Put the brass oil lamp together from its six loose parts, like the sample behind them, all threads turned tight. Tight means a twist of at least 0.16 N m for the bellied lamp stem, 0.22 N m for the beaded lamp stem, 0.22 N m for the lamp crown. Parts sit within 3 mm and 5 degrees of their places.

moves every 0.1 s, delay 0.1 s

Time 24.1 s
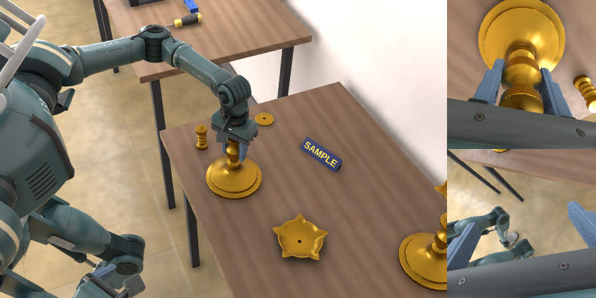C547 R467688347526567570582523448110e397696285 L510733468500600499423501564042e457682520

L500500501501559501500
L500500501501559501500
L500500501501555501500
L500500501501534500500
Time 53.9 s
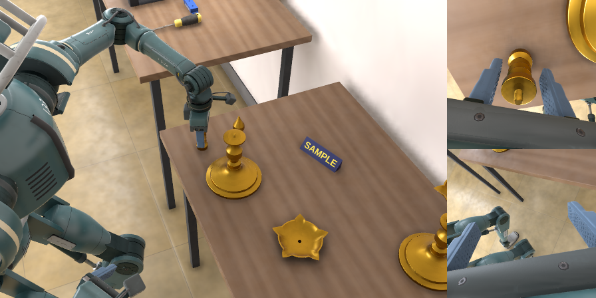C547 R467688347526567570582523448110e397696285 L486748497500600500496500400043e428683542

L500500500500500500461
L500500500
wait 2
L500494500500499500500
L500486500500495500500
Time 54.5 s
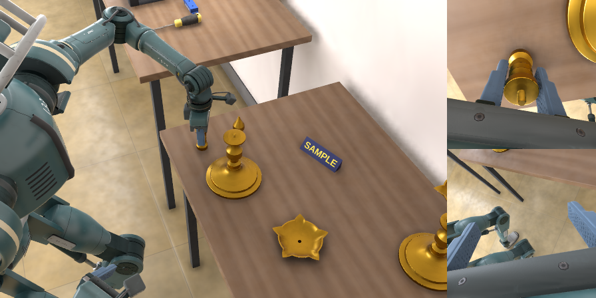C547 R467688347526567570582523448110e397696285 L487748497500600500496500400033e428682542

L501474500500485499500
L503464498500475499500
L505455495500466500500
L508450491500459500500
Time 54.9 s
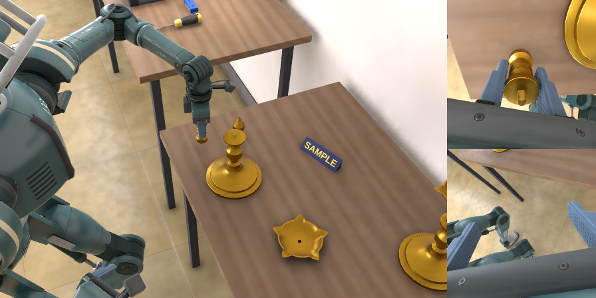C547 R467688347526567570582523448110e397696285 L487738497501600500517500402033e428680543

L512449486500456499500
L516451481500456499500
L520456475500455500500e534487480
L524463470500455500500e536481476
